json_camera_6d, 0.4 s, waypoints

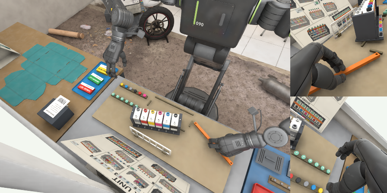R -121 -124 782, 8 56 83, -54 72 -43, 64, tips 15 7 124, 24 86 126, 7 87 126, -10 41 65, -21 39 60. L 296 196 727, -28 26 93, 92 -21 33, 5, tips 15 -35 125, 23 -54 125, 7 -57 126, -10 -42 58, -21 -41 52. Base. Camera 772, -8 -56 -83
{"right": {"position": [-0.121, -0.124, 0.782], "rotation": [0.835, 0.418, -0.357, -0.544, 0.718, -0.434], "gripper": 0.064, "thumb": [0.015, 0.007, 0.124], "index": [0.024, 0.086, 0.126], "middle": [0.007, 0.087, 0.126], "ring": [-0.010, 0.041, 0.065], "little": [-0.021, 0.039, 0.060]}, "left": {"position": [0.296, 0.196, 0.727], "rotation": [-0.280, -0.943, 0.182, 0.919, -0.209, 0.334], "gripper": 0.005, "thumb": [0.015, -0.035, 0.125], "index": [0.023, -0.054, 0.125], "middle": [0.007, -0.057, 0.126], "ring": [-0.010, -0.042, 0.058], "little": [-0.021, -0.041, 0.052]}, "base": [0.000, 0.000, 0.000]}

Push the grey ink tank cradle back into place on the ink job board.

{"right": {"position": [-0.121, -0.124, 0.782], "rotation": [0.835, 0.418, -0.357, -0.544, 0.718, -0.434], "gripper": 0.064, "thumb": [0.015, 0.007, 0.125], "index": [0.024, 0.086, 0.126], "middle": [0.007, 0.087, 0.126], "ring": [-0.010, 0.041, 0.066], "little": [-0.021, 0.039, 0.060]}, "left": {"position": [0.297, 0.200, 0.732], "rotation": [-0.280, -0.943, 0.181, 0.919, -0.209, 0.333], "gripper": 0.000, "thumb": [0.013, -0.041, 0.123], "index": [0.023, -0.055, 0.125], "middle": [0.006, -0.052, 0.124], "ring": [-0.010, -0.042, 0.058], "little": [-0.021, -0.041, 0.052]}, "base": [0.000, 0.000, 0.000]}
